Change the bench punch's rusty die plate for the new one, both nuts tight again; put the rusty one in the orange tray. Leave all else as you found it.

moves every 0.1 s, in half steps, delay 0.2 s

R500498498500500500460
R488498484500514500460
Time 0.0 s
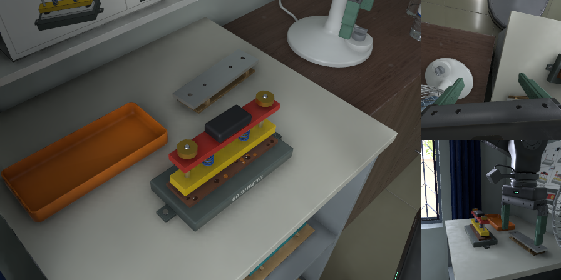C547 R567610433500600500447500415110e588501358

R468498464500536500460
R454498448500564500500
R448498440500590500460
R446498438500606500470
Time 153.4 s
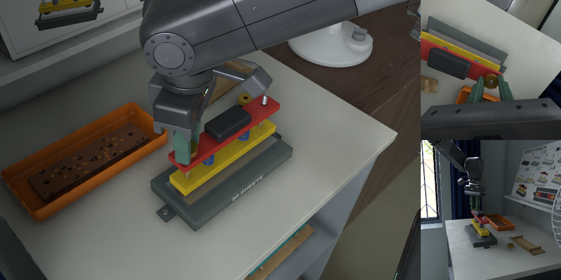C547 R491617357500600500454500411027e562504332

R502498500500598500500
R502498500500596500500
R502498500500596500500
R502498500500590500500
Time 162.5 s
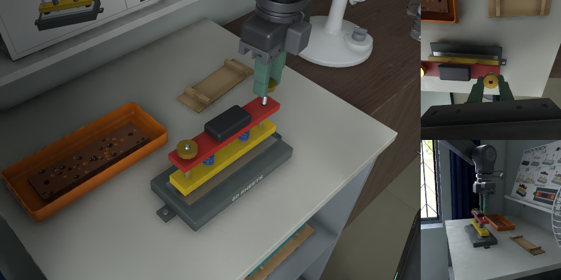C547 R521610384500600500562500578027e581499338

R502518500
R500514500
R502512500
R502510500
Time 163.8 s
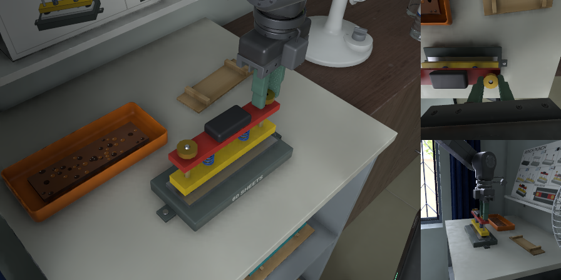C547 R521616384500600500579500562027e578500340

R500502500500612500500
R500502500500612500500
R500502500500612500500
R500502500500612500500
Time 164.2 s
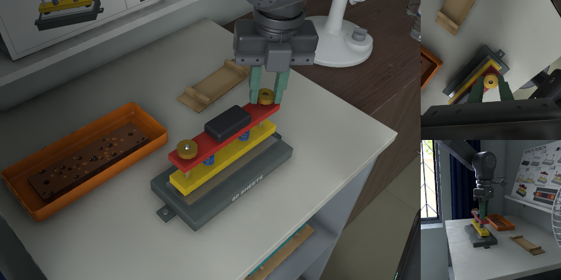C547 R521616384500600500599500484027e578500340

R500502500500612500500
R500502500500612500500
R500502500500612500500
R502502500500612500500
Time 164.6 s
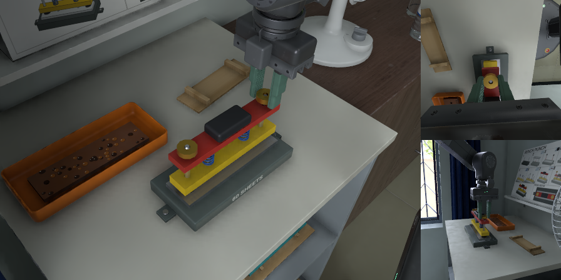C547 R521616385500600500554500416027e578500340

R502502500500612500500
R502502498500612500500
R502502498500612500500
R502502498500612500500
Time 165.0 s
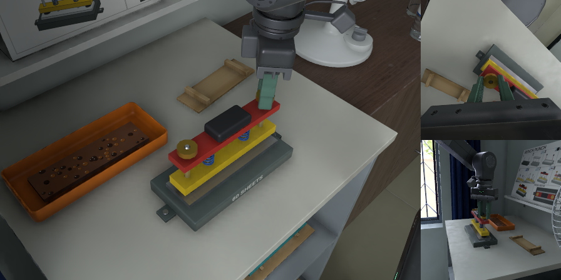C547 R521616385500600500474500403027e578500340

R502502498500612500500
R502502498500612500500
R502502498500612500500
R502502498500612500500
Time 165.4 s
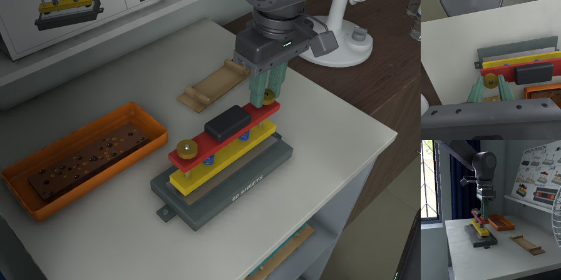C547 R521616385500600500411500454027e578500340

R502502498500612500500
R500502498500614500500
R500502498500614500500
R500502498500612502500
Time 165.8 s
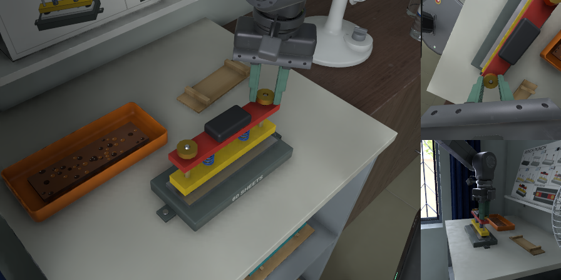C547 R521616385500600500407500536027e578500340

R500502498500612502500
R500502498500612500500
R500502498500612500500
R500502498500604502511
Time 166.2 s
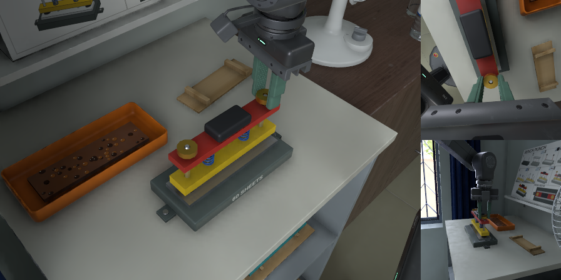C547 R522616385500600500464500593027e578500340

R500502498500566500500
R500502498500524500500
hold
hold
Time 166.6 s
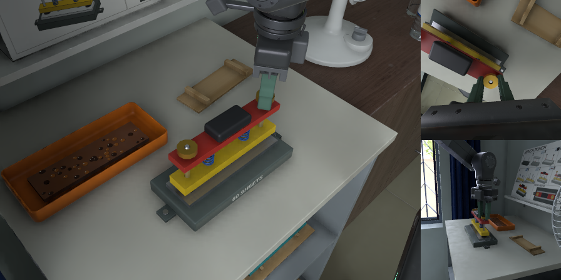C547 R521617385500600500523500597035e578500340

hold
R502498500500454500500
R502498500500408500500
R500498500500390500500
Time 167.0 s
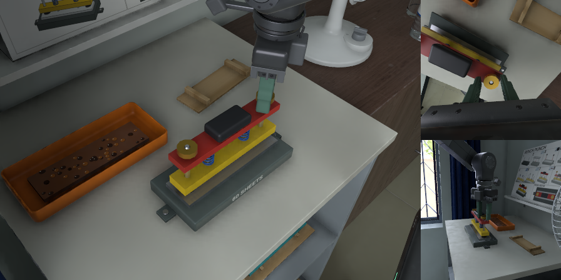C547 R521617384500600500510500599038e578500340

R500500500500388500500
R500500500500388500500
R502498500500390500500
R502498500500390500500
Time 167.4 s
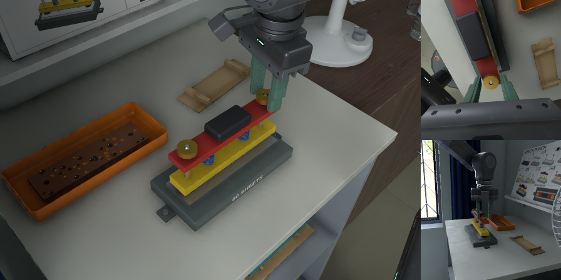C547 R521617385500600500433500575038e578500340

R502498498500390500500
R500500498500388500500
R500500500500388500500
R502498500500390500500
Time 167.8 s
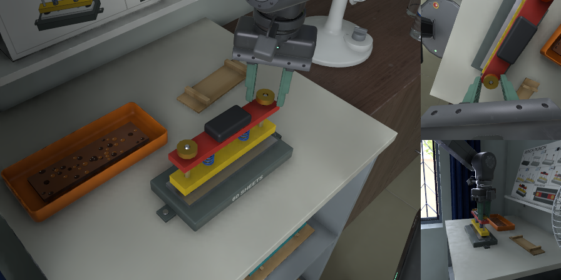C547 R521617384500600500400500501038e578500340

R502498500500390500500
R502498498500390500500
R500500500500390500500
R500500500500388500500
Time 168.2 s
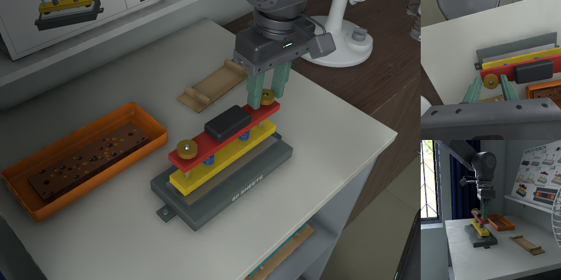C547 R521616385500600500432500427038e578500340

R502500500500388500500
R502498498500390500500
R502498498502390500500
R500498500502388500500
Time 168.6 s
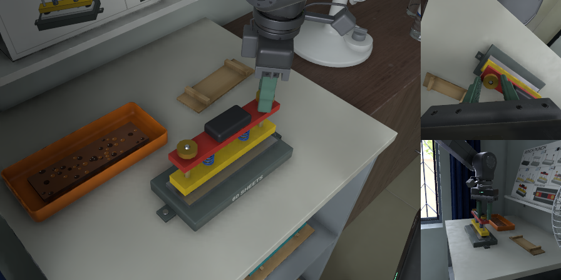C547 R521617385500600500509500400038e578500340

R500498500500388500500
R500500500500390500500
R502500500500390500500
R502498500500390500500
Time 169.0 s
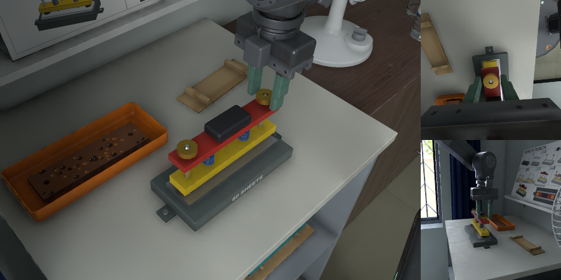C547 R521616385500600500580500440038e578500340

R502498500500390500500
R502498498500390500500
R502500498500400500462
R500500500500436500500
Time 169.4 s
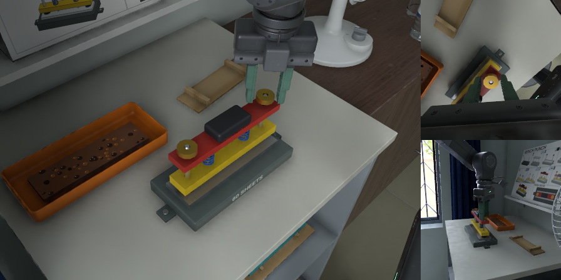C547 R521616385500600500598500519038e578500340

R500500500500474500500
hold
hold
hold
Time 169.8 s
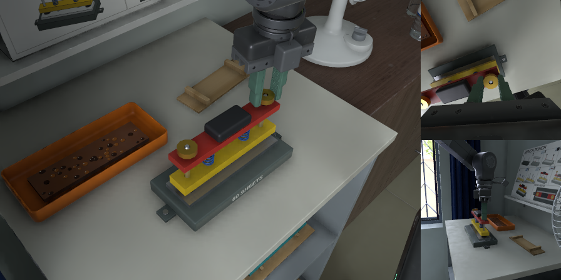C547 R521616385500600500588500547027e578500340

R500498500500508502500
R500498500500546502500
R500498500500588500500
R500498500500608500500
R500498500500610500500
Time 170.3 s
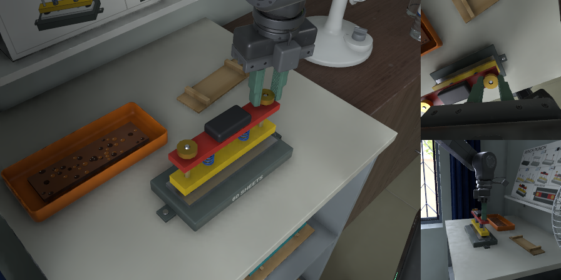C547 R521616385500600500597500524027e578500340

R500498500500610500500
R500498498502612500500
R500498498502612500500
R500498498500610500500
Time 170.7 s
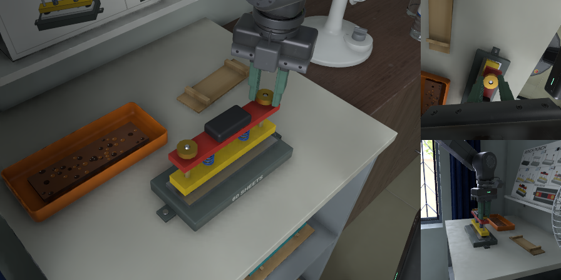C547 R521616385500600500583500445027e578500340

R500498500500610500500
R500498500500612500500
R500498498500612502500
R500498498500610502500
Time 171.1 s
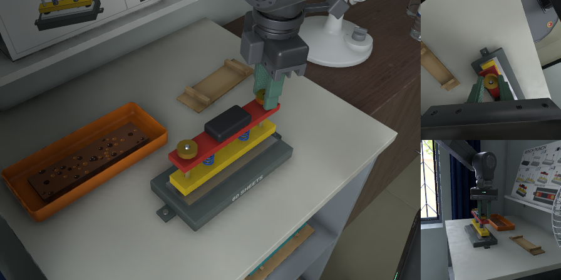C547 R521616385500600500515500401027e578500340

R500498498500610500500
R500498498500612500500
R500498498500612500500
R500498498500610500500
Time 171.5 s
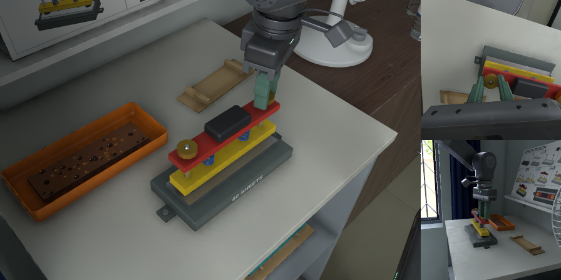C547 R521617385500600500437500423027e578500340

R500498498500610500500
R500498498500612500500
R500498498500612500500
R500498498500610500500
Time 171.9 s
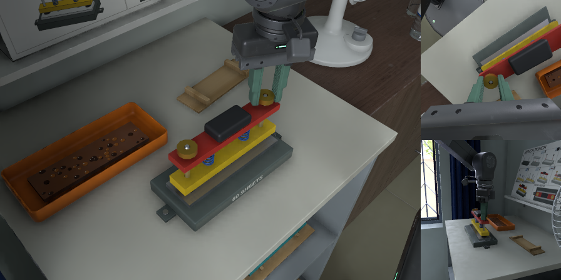C547 R521617385500600500400500495027e578500340

R500498498500610500500
R500498498500612500500
R500498498500612500500
R500498498500612500500
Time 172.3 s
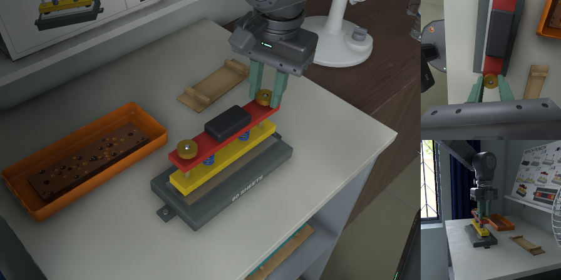C547 R521617385500600500429500571027e578500340

R500498498500612500500
R500498498500602500511
R500498498500564500500
R500498498500524500500
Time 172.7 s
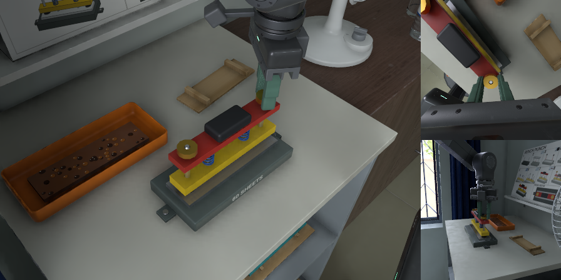C547 R521617385500600500495500600027e578500340

hold
hold
R502500500
hold
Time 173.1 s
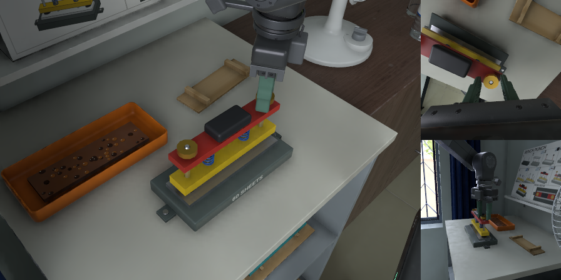C547 R521616384500600500524500597038e578500340

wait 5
R502500500
hold
hold
hold
R502498500500454500500
R502498500500406500500
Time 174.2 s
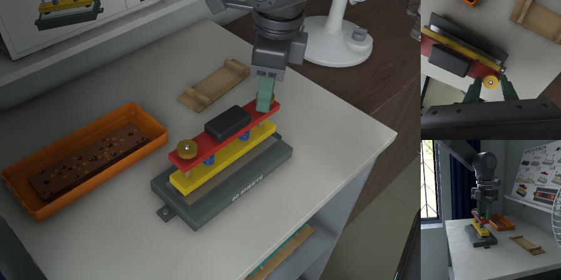C547 R521617385500600500524500597038e578500340

R500498500500390500500
R500500498500390500500
R502500498500390500500
R502500500500388500500
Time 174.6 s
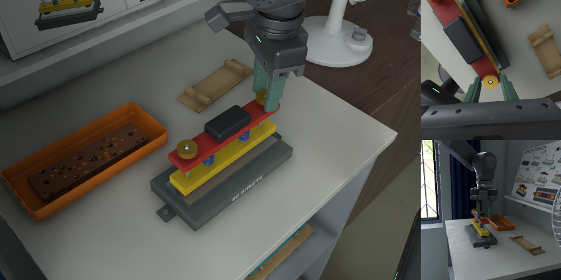C547 R521617385500600500451500587038e578500340

R502498500500388502500
R500498500500390500500
R502498498500390500500
R500500498500390500500
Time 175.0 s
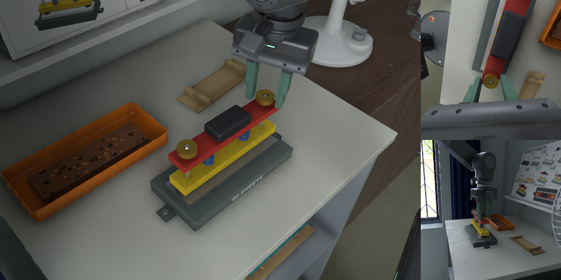C547 R521617385500600500402500522038e578500340

R502500500500390500500
R502500500500388500500
R502500500500388500500
R500498500500390500500
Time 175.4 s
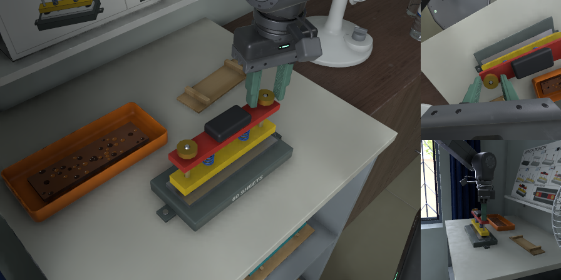C547 R521617385500600500419500442038e578500340

R500498500500390500500
R502500500500388500500
R502500498502388500500
R502498498502390500500
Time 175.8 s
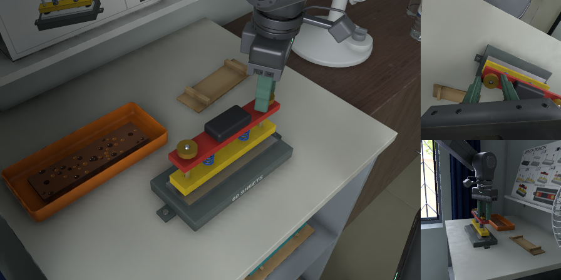C547 R521617385500600500489500401038e578500340

R502498500500390500500
R500500500500390500500
R500500500500390500500
R502498498500388500500
